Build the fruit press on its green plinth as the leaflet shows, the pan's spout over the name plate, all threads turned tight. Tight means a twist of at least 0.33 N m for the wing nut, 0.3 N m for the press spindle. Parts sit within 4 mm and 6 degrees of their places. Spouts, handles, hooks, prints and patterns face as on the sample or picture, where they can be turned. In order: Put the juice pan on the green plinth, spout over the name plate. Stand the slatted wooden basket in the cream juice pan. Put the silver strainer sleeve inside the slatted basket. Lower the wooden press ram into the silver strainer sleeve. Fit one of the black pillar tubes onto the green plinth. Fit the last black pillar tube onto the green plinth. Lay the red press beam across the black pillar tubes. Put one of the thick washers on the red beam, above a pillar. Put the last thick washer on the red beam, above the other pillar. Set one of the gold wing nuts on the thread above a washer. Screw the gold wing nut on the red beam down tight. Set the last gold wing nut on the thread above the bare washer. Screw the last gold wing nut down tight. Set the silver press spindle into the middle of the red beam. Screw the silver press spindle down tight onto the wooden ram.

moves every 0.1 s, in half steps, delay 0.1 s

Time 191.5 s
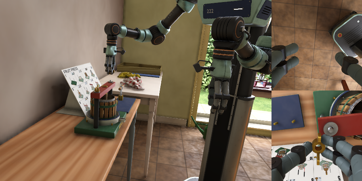C514 R466551541501600499479499402011t500486645i512514646m488514646e533496586 L564550405500600500512500599056t500538645i512464647m488464647e625514451

R508528475500488500500
R506520487500494500500
R506508496
hold
hold
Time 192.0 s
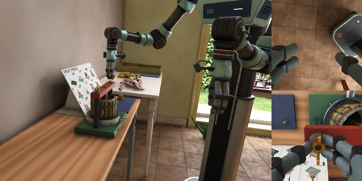C514 R468557535501600499489499401011t500486645i512514646m488514646e534501578 L564550405500600500512500599056t500538645i512464647m488464647e625514451

R502498501
hold
R501500503
R501502503
R501504503
R502506501
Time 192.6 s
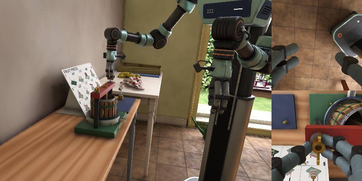C514 R467558536501600499489499401011t500486645i512514646m488514646e534501578 L564550405500600500512500599056t500538645i512464647m488464647e625514451

R503506499
R504506499
R504504499
R504504499
hold
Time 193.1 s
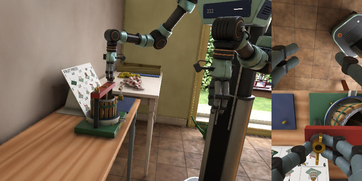C514 R467560536501600499489499401010t500486645i512514646m488513646e535501578 L564550405500600500512500599056t500538645i512464647m488464647e625514451

R502498501500500500500
hold
hold
R504498499
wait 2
R504498499500542500500
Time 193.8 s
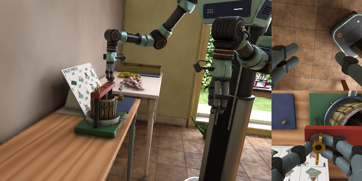C514 R467559536501600499489499401010t500486645i512514646m488513646e535501578 L564550405500600500512500599056t500538645i512464647m488464647e625514451

R506498500500586500500
R506498500500604500500
R507498498500602500500
R505498498500602500500
R505498498500602500500
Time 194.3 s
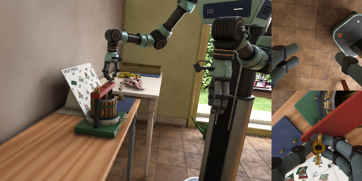C514 R468560535500600499422499437010t500486645i512514646m488514646e535501578 L564550405500600500512500599056t500538645i512464647m488464647e625514451

R505498498500606500500
R505498498500606500500
R505498498500604500500
R505498498500598500500
R504494499500562500500
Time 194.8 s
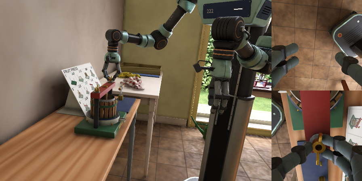C514 R468560535499600499404500528010t500487645i512514646m488514646e536502578 L564550405500600500512500599056t500538645i512464647m488464647e625514451

R504490499
Ri500488496m500490497
hold
hold
R504496499
hold
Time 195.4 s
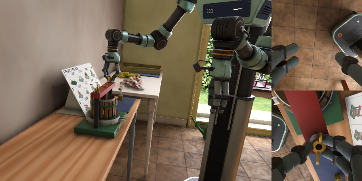C514 R468559535499600499410500544010t500487645i512514647m488514647e536502578 L564550405500600500512500599056t500538645i512464647m488464647e625514451

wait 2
R504494499t500507497i500493497m500494497
R504490499t500501500i500499500m500499500
Rt500499500i500501500m500501500
R504490501t500498500i500502500m500502500
Rt500497499i500503499m500503499
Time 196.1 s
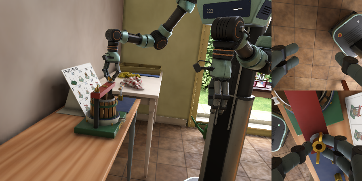C514 R468559535500600499410500544014t500485646i512516648m488516647e536502578 L564550405500600500512500599056t500538645i512464647m488464647e625514451

R502494501t500493499i500505499m500506499
R497496497501500498500t500485500i500514499m500514500
R492498493t500479500i500521499m500521500
R483498488i500517500m500517500
R474498489t500489500i500510500
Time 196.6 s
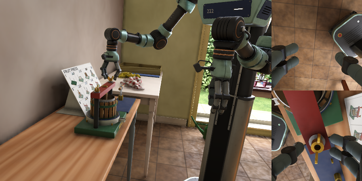C514 R467558534500600499410501544047t500468645i512532646m488531647e535501577 L564550405500600500512500599056t500538645i512464647m488464647e625514451

R460498493502496501500m500504500
R449498499502490501500
R450496517500488500500
R460498535499488502500
R482498547499488502500t500502500
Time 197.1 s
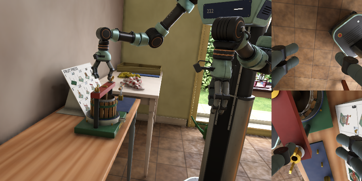C514 R455558534501600500407501538062t500458646i512538647m488538647e527499569 L564550405500600500512500599056t500538645i512464647m488464647e625514451

R506498549499488502500
R531498545502488501500t500503500
R548498527502486501500
R553498499500486500500
R549498475500486500500
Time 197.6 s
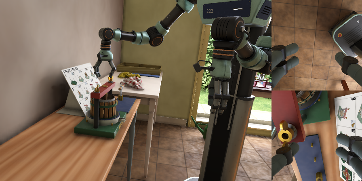C514 R459558543500600500404500527057t500464645i512538647m488538647e529497579 L564550405500600500512500599056t500538645i512464647m488464647e625514451

R532498452501488498500t500497500
R507498443500488500500t500496500
R484498448500488500500t500495500
R467498461500488500500
R457498483500488500500
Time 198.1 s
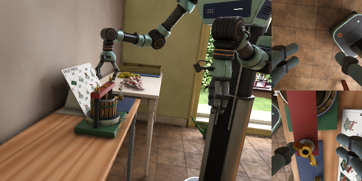C514 R461558532501600500401501516061t500460645i512538647m488538647e531501572 L564550405500600500512500599056t500538645i512464647m488464647e625514451

R454496503499488502500
R464496526499490502500
R480498540499490502500t500505500
R505498548502488501500t500506500
R527500552502486501500t500505500
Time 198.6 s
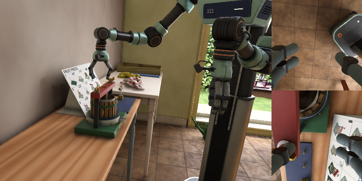C514 R452558535500600500400500506062t500459645i512538647m488538647e525498567 L564550404500600500512500599056t500538645i512464647m488464647e625514451

R544500532500486500500
R554500510500486500500
R549498481500488500500t500496501
R538498458500488500500
R515498444500488500500t500495501
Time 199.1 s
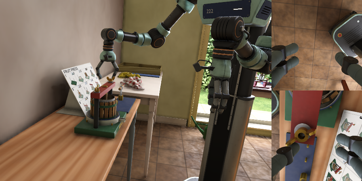C514 R462559538500600499400500494057t500464645i512538647m488538647e531499577 L564549406500600500512500599056t500538645i512464647m488464647e625514451

R494498445500488500500t500495500
R473498457500488500500
R460498476500488500500
R456496498500488500500
R460496518499488502500t500503500
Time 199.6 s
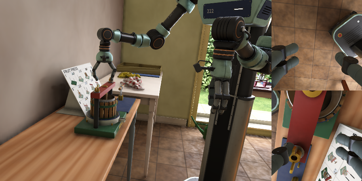C514 R457559528501600500402501482065t500456646i512538647m488538647e529501565 L564550405500600500512500599056t500538645i512464647m488464647e625514451

R477496536499490502500t500505500
R496498554501488503500t500506500
R519500549501486503500t500504500
R538500538502486501500
R552500514500488500500t500499500
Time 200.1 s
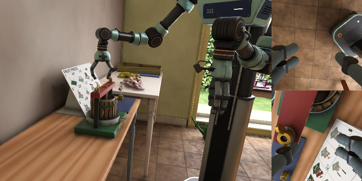C514 R455559536500600500404500472056t500464645i512538647m488538647e527499570 L564550405500600500512500599056t500538645i512464647m488464647e625514451

R555498489500488500500t500497500
R540498463500488500500t500496500
R523498446500488500500t500495500
R498498444500488500500t500495500
R478498452500488500500t500496500
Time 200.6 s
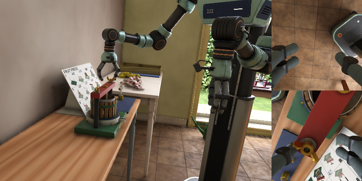C514 R464559530500600500408500461060t500461645i512538647m488538647e533502572 L564550405500600500512500599056t500538645i512464647m488464647e625514451

R463496472500488500500
R454496493500488500500t500501500
R459496515499488502500t500504500
R471496534499488502500t500505500
R491498552501488503500t500506500
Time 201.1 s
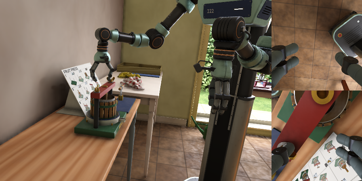C514 R455559526500600500413500451063t500458645i512538647m488538647e527501561 L564550404500600500512500599056t500538645i512464647m488464647e625514451

R514500551500488500500
R536500538500486500500
R550500520500486500500
R555498494500488500500t500496500
R549498475500490500500t500495501
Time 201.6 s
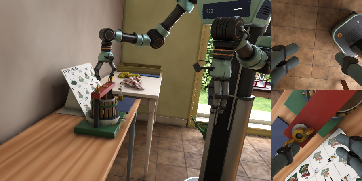C514 R461559535500600500419500442056t500465645i512538647m488538647e530500572 L564550405500600500512500599056t500538645i512464647m488464647e625514451

R529498476500494500500t500494501
R513498487
Rt500497500
hold
Ri500496500m500496500
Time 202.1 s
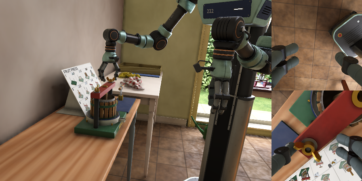C514 R466559531500600500421500438062t500459646i512538647m488538647e534503572 L564550405500600500512500599056t500538645i512464647m488464647e625514451

R506498502500510500500i500488500m500488500
R507498505500518500500i500488500m500488500
R508498507500522500500i500488500m500488500
R508500507500524500500i500488500m500488500
R508500507500524500500i500488500m500488500
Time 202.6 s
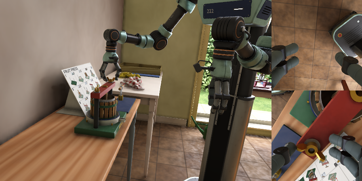C514 R467560532501600500414500449050t500459646i512525647m488525647e534503574 L564550405500600500512500599056t500538645i512464647m488464647e625514451

R507500505502526501500t500504499i500498499m500498499
R507500505502530501500t500516498i500493497m500492497
R509500505500536500500t500528493i500486493m500483492
R507498505500538500500t500534489i500479491m500474489
R503498503500540500500t500526490
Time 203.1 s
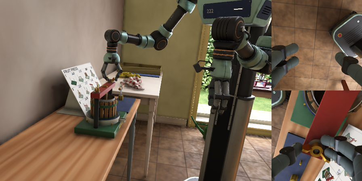C514 R468560533500600500403500475021t500475643i512511643m488517645e535503575 L564550405500600500512500599056t500538645i512464647m488464647e625514451

R502498501500540500500t500520492i500484494m500473489
R503496499500540500500t500515494i500489497m500471488
R503496499500540500500t500516494m500470487
R503498499500538500500t500517493i500491497m500470486
R504498499500538500500t500519491i500491496m500470485
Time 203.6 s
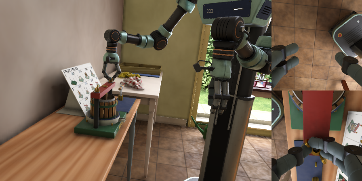C514 R467560533500600500401500512003t500484641i512496639m488512645e535502575 L564550405500600500512500599056t500538645i512464647m488464647e625514451

R504498499500540500500t500520491i500491496m500469485
R504500499501542498500i500491495
R504500499501542498500m500470485
R505500498498542499500t500518492i500492496m500471485
R505500498498540499500t500516493i500494496m500474487
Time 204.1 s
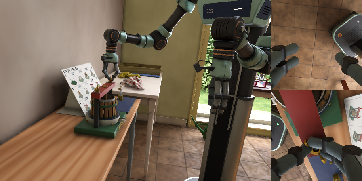C514 R466560534500600500411500546002t500484642i512495639m488512646e535502575 L564550405500600500512500599056t500538645i512464647m488464647e625514451

R504500499500540500500t500515494i500495497m500476489
R505500498500540500500t500514495m500477490
R505500498500532500500t500513495i500496498m500476489
R505500498498522499500t500512495i500497498m500477489
R505502498499516497500t500511496m500478490
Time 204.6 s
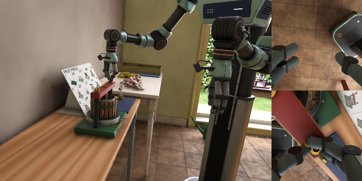C514 R466560534499600500429499571004t500483643i512495640m488513647e535502575 L564550405500600500512500599056t500538645i512464647m488464647e625514451

R505502498501516498500i500498499m500479491
R505502498500516500500t500510497
R505502498500516500500
R505502498498516499500t500509497m500479491
R505502498498516499500t500509497i500499499m500480491
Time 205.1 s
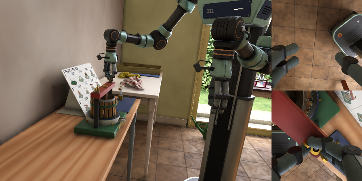C514 R466560534500600500438500578004t500482643i512495640m488513647e534502575 L564550405500600500512500599056t500538645i512464647m488464647e625514451

R505502498500516500500t500508497
R503498499500498500500t500507498m500481492
R503498499500494500500
hold
Rm500480491
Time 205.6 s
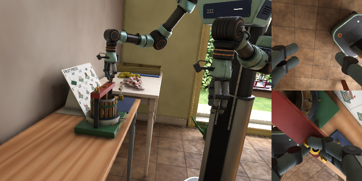C514 R466559534499600500439500580005t500482644i512495639m488512647e534502576 L564550405500600500512500599056t500538645i512464647m488464647e625514451

hold
Rt500506498m500484493
Rt500503500m500493498
Rt500499500i500501500m500501500
Rt500498500i500502500m500502500
Rt500497500i500504501m500503500
Rt500495500i500504500m500503499
Rt500487501i500521504m500515499
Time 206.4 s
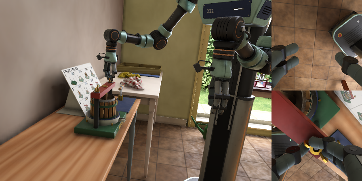C514 R466560534499600500440500580010t500479644i512497640m488515648e534502576 L564550405500600500512500599056t500538645i512464647m488464647e625514451

Rt500484501i500526505m500517498
Rt500490501i500525505m500513499
Rt500499501i500516504m500504500
Rt500505500i500509502
hold
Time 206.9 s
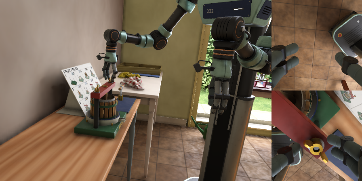C514 R466560534500600500440500580044t500467645i512525646m488530646e535502576 L564550405500600500512500599056t500538645i512464647m488464647e625514451

R502496501
R502484501t500501500m500499500
R502468501
R502456505
R504450512500498500500
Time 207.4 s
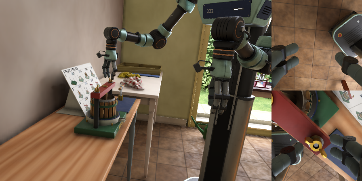C514 R466556534499600500440500580041t500471645i512528646m488529647e534501577 L564550405500600500512500599056t500538645i512464647m488464647e625514451

R505456523500496500500
R503468535500494500500
R501484547500490500500
R501500553500488500500
R502516568500484500500
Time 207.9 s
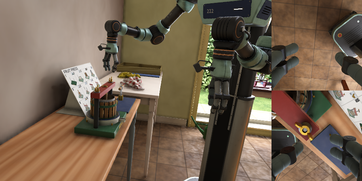C514 R466548543499600500436499577041t500471645i512528646m488529647e532494587 L564550405500600500512500599056t500538645i512464647m488464647e625514451

R502530579500480500500
R503536588500478500500
R505538595500474500500
R507538596500472500500
R507540596500470500500
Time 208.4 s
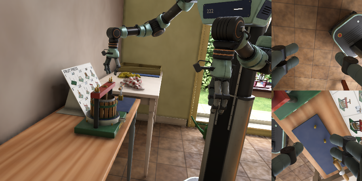C514 R466557566500600500421500562041t500471645i512528646m488529647e534482603 L564550405500600500512500599056t500538645i512464647m488464647e625514451

R509540596500470500500
R511540597500470500500
R514538594500470500500
R516538594500472500500
R522538594502474501500
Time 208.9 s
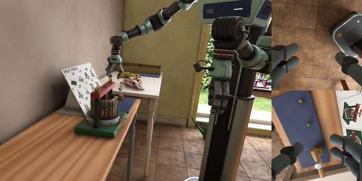C514 R468568592500600499407500538041t500471645i512528646m488529647e536473611 L564550405500600500512500599056t500538645i512464647m488464647e625514451

R526538591502474501500
R533536581500478500500
R539530564500482500500
R540524543502486501500
R536516523500492500500
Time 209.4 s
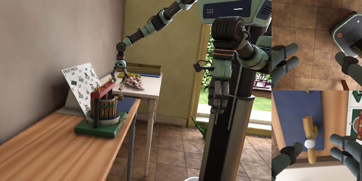C514 R476578613500600500402500519041t500471645i512528646m488529647e539472614 L564550405500600500512500599056t500538645i512464647m488464647e625514451

R526508511500496500500
hold
hold
hold
hold
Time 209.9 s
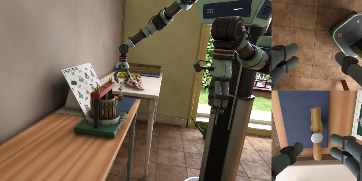C514 R480580615500600500401500516041t500471645i512528646m488529647e541471615 L564550405500600500512500599056t500538645i512464647m488464647e625514451

R503512499t500502500i500498500m500497500
R503528499499502502500t500503500
R503538497t500514497i500490498m500489498
R503538499t500503500i500498500m500497500
R503532499502500501500t500514496i500489497m500489497
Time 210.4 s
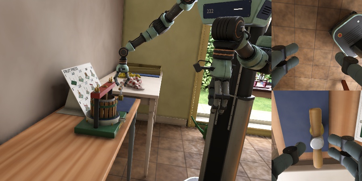C514 R480587615500600499401500517028t500478644i512523646m488523646e542478612 L564550405500600500512500599056t500538645i512464647m488464647e625514451

R503524499t500495502i500502501m500503501
R503512499
hold
Ri500503501
Rt500499500
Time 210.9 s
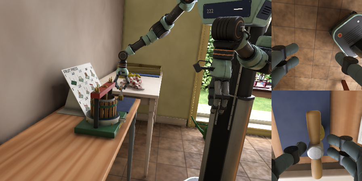C514 R480592615500600500401500517031t500475646i512523646m488524647e542484607 L564550405500600500512500599056t500538645i512464647m488464647e625514451

hold
hold
R502496501
hold
R502496501
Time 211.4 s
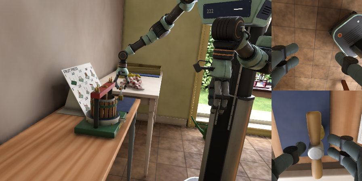C514 R479592615500600500401500517033t500475646i512524647m488524647e542484607 L564550405500600500512500599056t500538645i512464647m488464647e625514451

hold
hold
hold
hold
hold
